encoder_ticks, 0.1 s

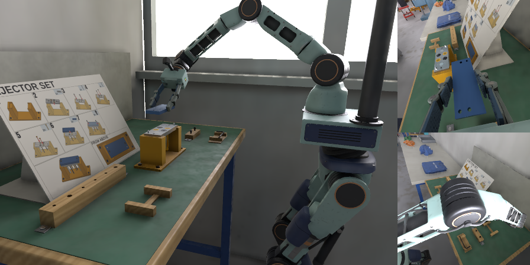R joints 15 50 8 79 50 73 54, 610 122 151, -1 82 -58, 100 3 2, 55. Torso joints 384. Base. Camera 98 1122 346, 33 -91 -26, -94 -34 2
2223,2617,2138,2941,2617,2884,2657,55,384,0,0,2048

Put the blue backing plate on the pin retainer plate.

2184,2586,2161,3007,2644,2823,2657,46,384,0,0,2048
